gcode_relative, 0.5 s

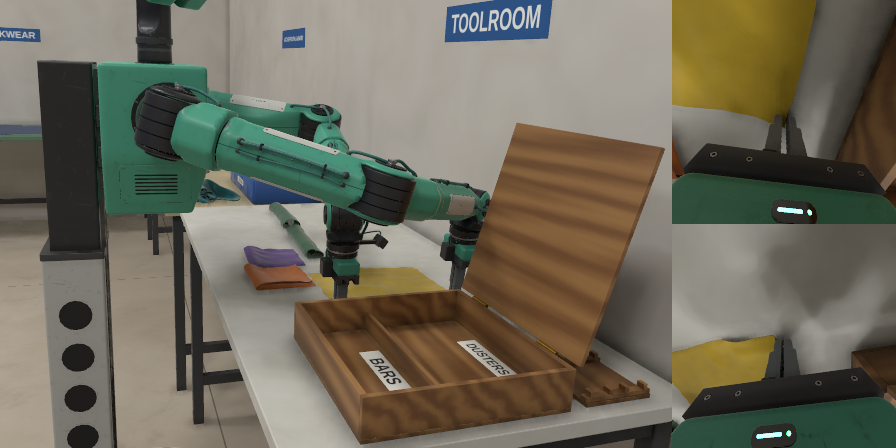R 703 -189 882, -5 7 -100, -4 -100 -7, 2. L 423 -204 865, 0 3 -100, -2 -100 -3, 8. Base. Camera 34 -1453 1378, 28 93 -24, 96 -28 4

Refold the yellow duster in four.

T1 G91 G1 X0.0 Y0.0 Z0.0 A0.0 B0.0 C0.0 S0.0
T2 G91 G1 X-0.2 Y2.9 Z0.0 A0.0 B0.0 C0.0 S6.6
